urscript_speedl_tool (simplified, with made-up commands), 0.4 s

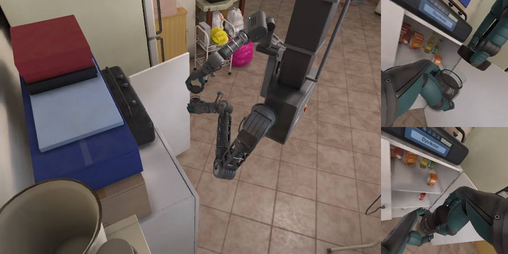R 26 1028 1272, 0 100 -1, -98 0 18, 53, tips 15 13 124, 21 81 125, 4 82 125, -12 73 122. L 21 1143 1273, -38 46 80, 91 0 42, 62, tips 15 -7 124, 21 -84 125, 4 -85 125, -13 -86 122. Base. Camera 2156, 0 73 69, 100 0 0

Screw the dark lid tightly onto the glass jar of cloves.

right: speedl(in_tool([0.003, 0.004, 0.041, 0.02, 0.00, 0.02]), a=5)
right: rq_move(154)
right: set_thumb([0.000, 0.000, 0.000])
right: set_index([0.000, 0.000, 0.000])
right: set_middle([0.000, 0.000, 0.000])
right: set_ring([0.000, 0.000, 0.000])
left: speedl(in_tool([-0.001, 0.002, 0.001, 0.00, 0.00, 0.00]), a=5)
left: rq_move(130)
left: set_thumb([0.000, 0.000, 0.000])
left: set_index([0.000, 0.000, 0.000])
left: set_middle([0.000, 0.000, 0.000])
left: set_ring([0.000, 0.000, 0.000])
set_base([0.000, 0.000, 0.000])
